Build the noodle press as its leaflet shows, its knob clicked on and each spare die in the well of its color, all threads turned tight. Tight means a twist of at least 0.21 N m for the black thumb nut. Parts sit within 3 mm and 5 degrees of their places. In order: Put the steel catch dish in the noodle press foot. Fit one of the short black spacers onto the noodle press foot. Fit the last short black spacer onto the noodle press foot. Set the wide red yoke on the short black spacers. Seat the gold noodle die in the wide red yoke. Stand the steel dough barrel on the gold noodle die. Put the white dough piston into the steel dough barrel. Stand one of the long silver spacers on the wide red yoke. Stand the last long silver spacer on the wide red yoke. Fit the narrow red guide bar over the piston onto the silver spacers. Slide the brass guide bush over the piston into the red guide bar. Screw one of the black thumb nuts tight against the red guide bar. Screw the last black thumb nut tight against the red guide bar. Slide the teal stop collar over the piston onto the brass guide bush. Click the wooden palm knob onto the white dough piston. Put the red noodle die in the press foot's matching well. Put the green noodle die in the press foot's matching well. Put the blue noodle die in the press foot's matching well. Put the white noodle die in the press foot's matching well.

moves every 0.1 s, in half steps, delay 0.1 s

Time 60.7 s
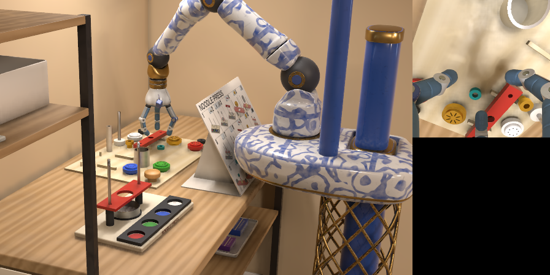C519 R464657747499600500409500541068t500458647i536521646m464521646e509541704

R540526591
R537526586
R531524569
R521522548
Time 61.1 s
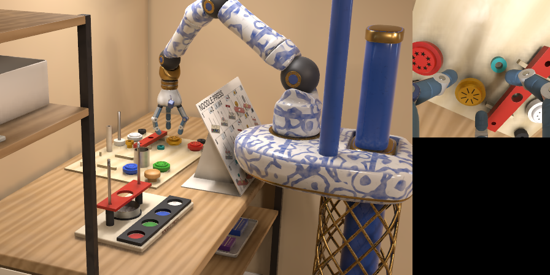C519 R473663767500600500409500541068t500458647i536521646m464521646e511548718

R510514527
R504506510
R500500500500500500500
hold
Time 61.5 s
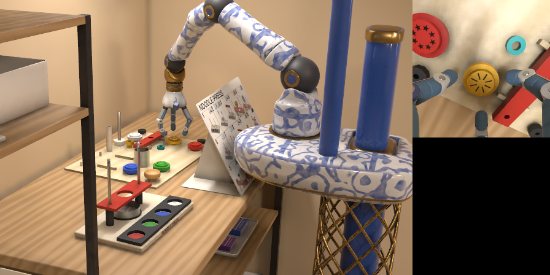C519 R476666774500600500409500541068t500458647i536521646m464521646e511551723

hold
R500516500
R501532499
R503538500
